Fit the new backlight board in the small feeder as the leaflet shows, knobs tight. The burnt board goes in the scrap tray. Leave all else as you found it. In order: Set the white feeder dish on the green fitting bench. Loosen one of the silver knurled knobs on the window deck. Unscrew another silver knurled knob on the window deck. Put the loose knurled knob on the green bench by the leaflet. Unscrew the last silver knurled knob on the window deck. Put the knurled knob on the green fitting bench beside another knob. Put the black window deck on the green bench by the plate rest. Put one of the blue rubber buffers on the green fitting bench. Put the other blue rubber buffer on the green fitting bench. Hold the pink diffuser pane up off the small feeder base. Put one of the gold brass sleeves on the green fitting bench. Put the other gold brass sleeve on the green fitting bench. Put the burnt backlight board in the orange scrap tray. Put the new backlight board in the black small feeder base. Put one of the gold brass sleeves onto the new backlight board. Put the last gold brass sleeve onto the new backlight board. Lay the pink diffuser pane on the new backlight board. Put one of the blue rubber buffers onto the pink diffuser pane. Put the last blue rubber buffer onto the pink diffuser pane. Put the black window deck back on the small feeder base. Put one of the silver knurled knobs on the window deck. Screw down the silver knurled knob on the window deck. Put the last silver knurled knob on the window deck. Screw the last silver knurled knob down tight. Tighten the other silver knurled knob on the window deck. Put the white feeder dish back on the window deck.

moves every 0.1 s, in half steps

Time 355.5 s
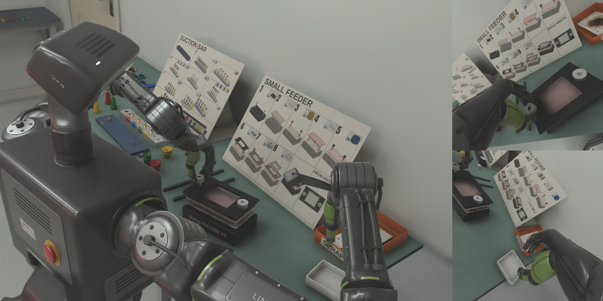C530 R554653428500600500530500596040t515519624i524574625m506574625r490540566l479540559e537624333 L484663493499600500433500425021t515471624i524436625m506435626r490457556l478458551e417610532

L500508500
L498508501499500498500
L497508499
L498510501e503500498
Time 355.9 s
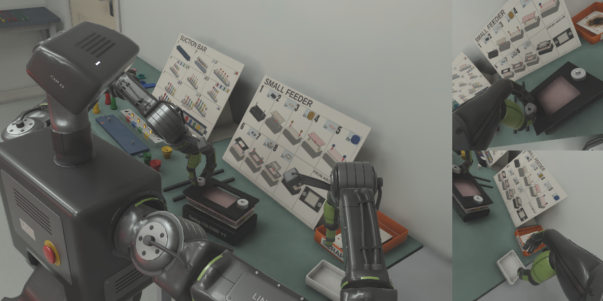C530 R554653428500600500530500596040t515519624i524574625m506574625r490540566l479540559e537624333 L484666493500600500434500425021t516472624i524437625m506435626r490457556l478458551e417611532

L498506501
hold
hold
L498504501500518500500
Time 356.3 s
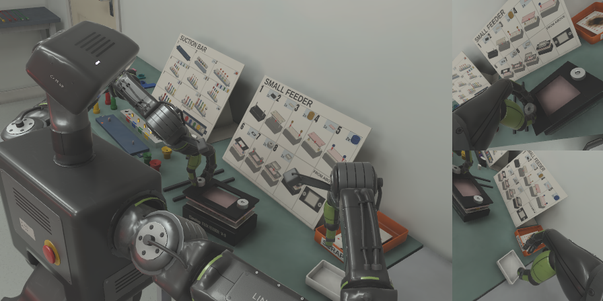C530 R554653428500600500530500596040t515519624i524574625m506574625r490540566l479540559e537624333 L485666493500600500433500425021t515472624i524437625m506436625r490457556l478458551e417611532

L497504499500542500500
L497506499498570501500i500503500m500506498
L497506499499594503500e412516517
L496504498500598500500e416504509
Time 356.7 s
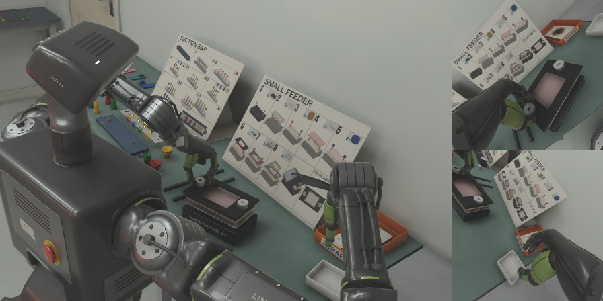C530 R554653428500600500530500596040t515519624i524574625m506574625r490540566l479540559e537624333 L484666492499600500407499464020t516472624i524437625m506436625r490457556l478458551e404613535

L497504499500590500500
L497504499498586501500
L497506499498584501500
L497506499497582499500
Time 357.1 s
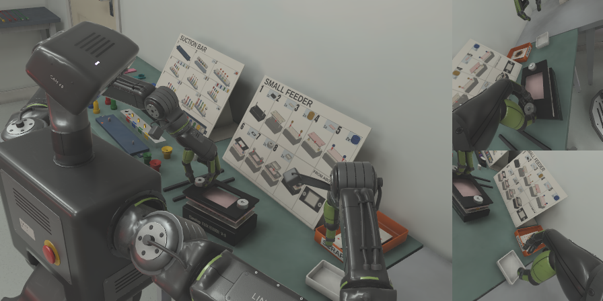C530 R554653428500600500530500596040t515519624i524574625m506574625r490540566l479540559e537624333 L484666492499600501404499527020t516472624i524437625m506436625r490457556l478458551e395615536

L496504498497582499500e513520502
L497504499498586501500
L497504499500592500500
L497504499498600501500e568530496
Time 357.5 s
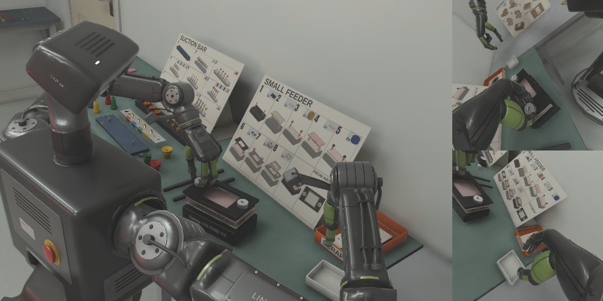C530 R554653428500600500530500596040t515519624i524574625m506574625r490540566l479540559e537624333 L484666493499600501431499573020t516472624i524437625m506436625r490457556l478458551e400620536

L497504499498610501500
L497504499498616501500e599516481
L496504498498618501500t498488497i499504499
L497504499501620502500e603502465
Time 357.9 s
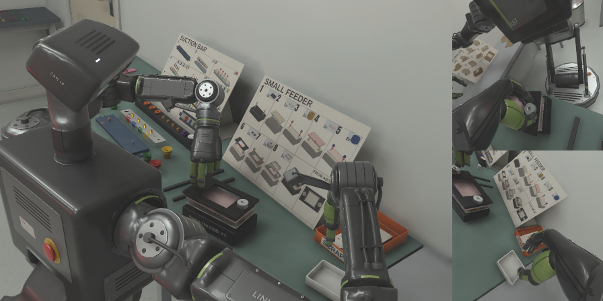C530 R554653429500600500530500596040t515519624i524574625m506574625r490540566l479540559e537624333 L484666493501600500515500599020t517472624i524438625m506436625r490457556l478458551e419623533

L497504499501618502500e593488461
L497502499499588503500e569474467
L497502499499542503500
hold
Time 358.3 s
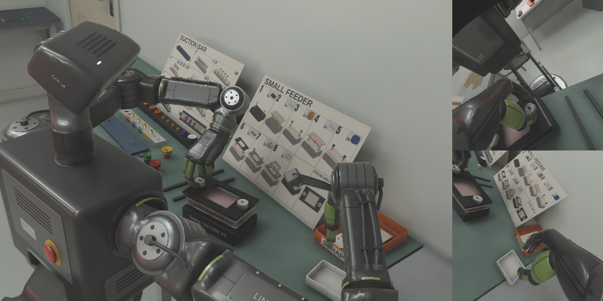C530 R554653428500600500530500596040t515519624i524574625m506574625r490540566l479540559e537624333 L484666493500600500569500572020t517472624i524438625m506436625r490457556l478458551e433619527

hold
L496504498500498500500t497488497i499503499m500505498
L499504498500488500500t499494499i500501500m500502499
L499504498500470500500t501500500i500499500m500499500
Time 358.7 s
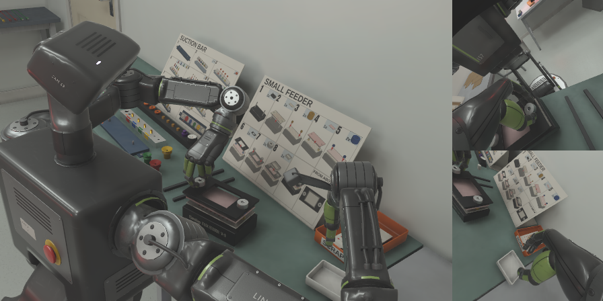C530 R554653428500600500530500596040t515519624i524574625m506574625r490540566l479540559e537624333 L484666493500600500567500574021t516472624i524437625m506436625r490457556l478458551e432620527

L499504498499434498500t501503500i500498500m500498500e457502522
L499502498499404498500t501504500i500496500m500496500
L496498500499388498500t499505500i500492500m500494500r500502502l500501502e408494533
L494498499499384498500t499503500r500501504l500501503
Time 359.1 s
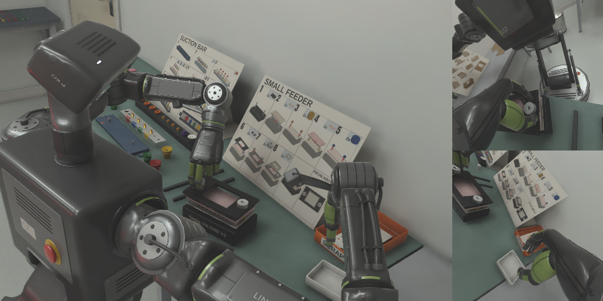C530 R554653429500600500530500596040t515519624i524574625m506574625r490540566l479540559e537624333 L484667493500600501511499599030t517476625i524432626m506431625r490458556l478458551e419620533

L496496498499384498500t499501500i500496500r500503505l501502506
L499496498501388497500r500501506l500501504e409472512
L499496498500398496500i500501500l500500503e424454502
L499496498498410497500t499500500r500499503l500500502
